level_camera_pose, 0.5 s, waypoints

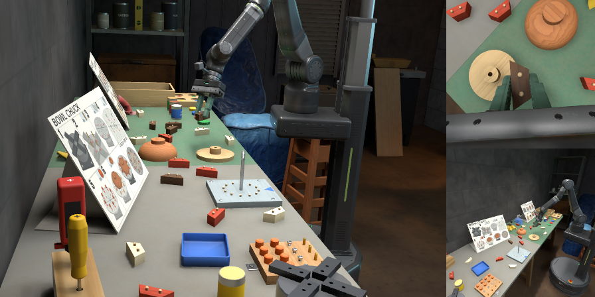R -56 390 1749, -21 87 -45, -86 6 52, 25. Base. Camera 527, 1 28 96, 100 -5 0
R486597687479587455414506552025 B500500500

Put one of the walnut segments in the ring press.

R507593641497587450401503511000
